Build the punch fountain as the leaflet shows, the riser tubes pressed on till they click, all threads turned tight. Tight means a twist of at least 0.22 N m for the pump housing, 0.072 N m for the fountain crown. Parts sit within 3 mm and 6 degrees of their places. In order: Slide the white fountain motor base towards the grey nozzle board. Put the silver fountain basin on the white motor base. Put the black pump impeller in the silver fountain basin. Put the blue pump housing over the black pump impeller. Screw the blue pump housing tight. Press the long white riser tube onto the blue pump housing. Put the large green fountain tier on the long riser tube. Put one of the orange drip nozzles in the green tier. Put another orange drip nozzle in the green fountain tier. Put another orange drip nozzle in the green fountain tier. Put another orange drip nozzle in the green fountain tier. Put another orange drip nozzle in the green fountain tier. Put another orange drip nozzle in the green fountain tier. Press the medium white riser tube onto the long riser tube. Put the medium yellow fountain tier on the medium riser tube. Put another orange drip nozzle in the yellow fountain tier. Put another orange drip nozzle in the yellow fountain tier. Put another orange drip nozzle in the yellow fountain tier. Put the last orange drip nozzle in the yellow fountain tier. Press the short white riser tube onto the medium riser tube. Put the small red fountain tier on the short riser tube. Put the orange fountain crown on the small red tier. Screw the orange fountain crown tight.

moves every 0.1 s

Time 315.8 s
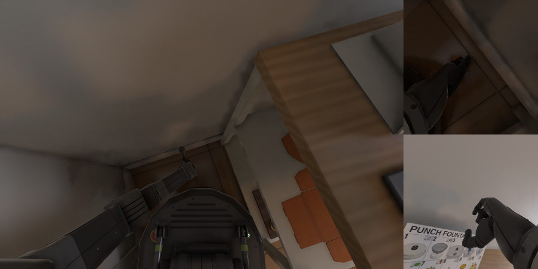C574 R602468302500587550500450587026t516519606i516576607m506544574r490541566l479539560e623512256 L497733277562572532573432510030t555396574i527356597m504347602r483358601l460377585e453619231 E500546

hold
hold
L500499500
hold
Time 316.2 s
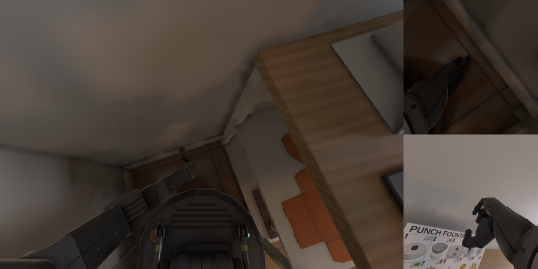C574 R602468302500587550500450587026t516519606i516576607m506544574r490541566l479539560e623512256 L497733277561572532573433510030t555396574i527356597m504347602r483358601l460377585e453619231 E500546

hold
L499500500
L497500500500501500500
L496500499499501501500
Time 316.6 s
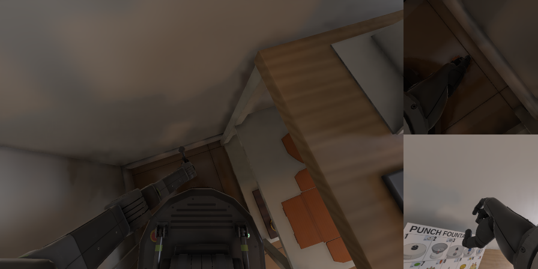C574 R602468302500587550500450587026t516519606i516576607m506544574r490541566l479539560e623512256 L496733277562572532574433510030t555396574i527356597m504347602r483358601l460377585e454619231 E500546

L496500498499502502500
L496501497499502502500
L494501496499502503500
L493501495499502503500
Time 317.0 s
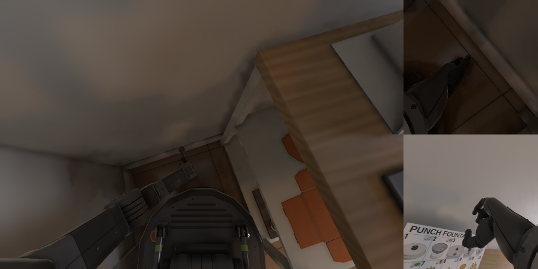C574 R602468302500587550500450587026t516519606i516576607m506544574r490541566l479539560e623512256 L494734276559575529576436509030t555396574i527356597m504347602r483358601l460377585e453619232 E500546

L493501495499502503500
L493501495499502502500
L493501495499502502500
L492501495499502503500
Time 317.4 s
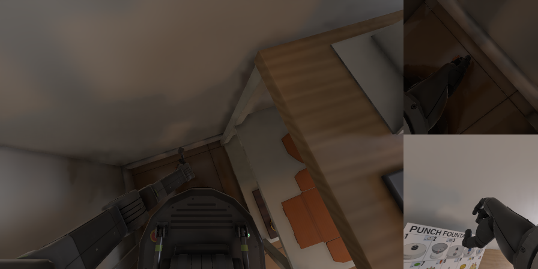C574 R602468302500587550500450587026t516519606i516576607m506544574r490541566l479539560e623512256 L491735274558578526579439507030t555396574i527356597m504347602r483358601l460377585e452619231 E500546

L493501495499502503500
L493501495499502502500
L493501495499502502500
L493501495499502503500
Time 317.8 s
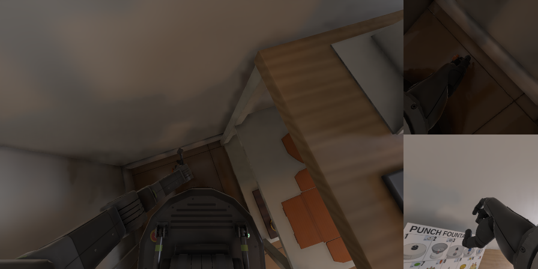C574 R602468302500587550500450587026t516519606i516576607m506544574r490541566l479539560e623512256 L488736272555580523581442506030t555396574i527356597m504347602r482358601l460377585e451619230 E500546

L493501495499502503500
L493501495499502502500
L493501495499502502500
L493501495499502502500
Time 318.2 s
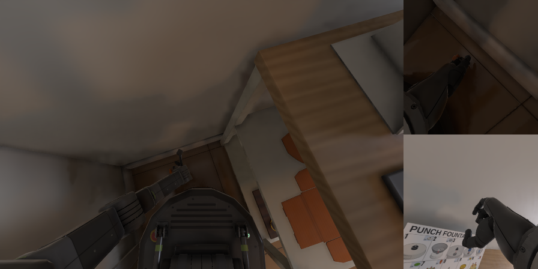C574 R602468302500587550500450587026t516519606i516576607m506544574r490541566l479539560e623512256 L485737269553582520584445504030t555396574i527356597m504347602r482357601l460377585e450620230 E500546

L492501495499502503500
L492501495499502503500
L493501495499501502500
L493501496499501502500
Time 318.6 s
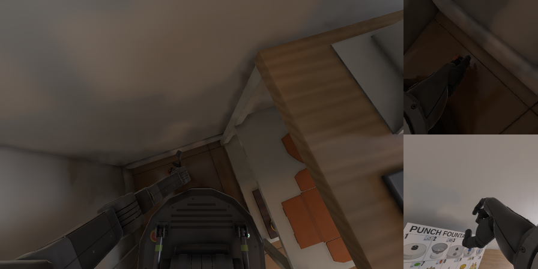C574 R602468302500587550500450587026t516519606i516576607m506544574r490541566l479539560e623512256 L482738267550585517586448503030t555396574i527356597m504347602r482357601l460377585e449620229 E500546

L493500496499501502500
L492500496499501502500
L492501496499501502500
L493501496
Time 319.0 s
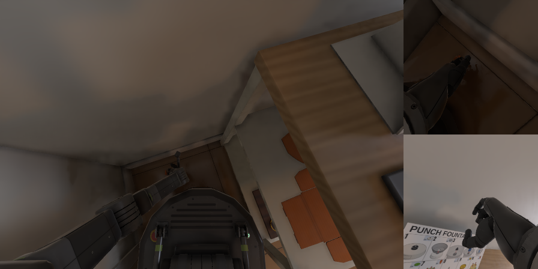C574 R603468302500587550500450587026t516519606i516576607m506544574r490541566l479539560e623512256 L478739266548586515587451503030t555396574i527356597m504347602r482357601l460377585e448620228 E500546

L494500497500501501500
L495500497499501501500
L496500498
L497500498500500501500
